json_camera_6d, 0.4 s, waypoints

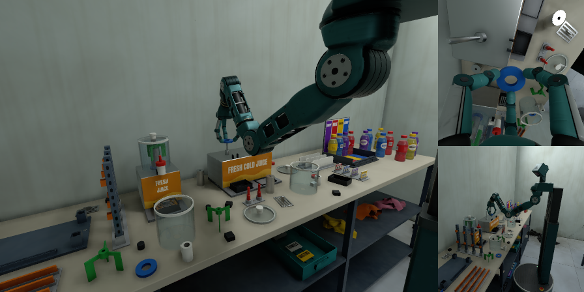R 38 -35 926, 4 97 25, 21 23 -95, 49, tips 0 -31 152, 29 17 152, -29 17 152. Base. Camera 452, -4 -97 -24
{"arm": {"position": [0.038, -0.035, 0.926], "rotation": [0.977, -0.091, 0.195, 0.211, 0.234, -0.949], "gripper": 0.049, "thumb": [0.000, -0.031, 0.152], "index": [0.029, 0.017, 0.152], "middle": [-0.029, 0.017, 0.152]}, "base": [0.000, 0.000, 0.000]}

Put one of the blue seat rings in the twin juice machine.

{"arm": {"position": [0.039, -0.036, 0.926], "rotation": [0.977, -0.089, 0.195, 0.211, 0.234, -0.949], "gripper": 0.034, "thumb": [0.000, -0.026, 0.151], "index": [0.023, 0.011, 0.150], "middle": [-0.023, 0.013, 0.150]}, "base": [0.000, 0.000, -0.188]}
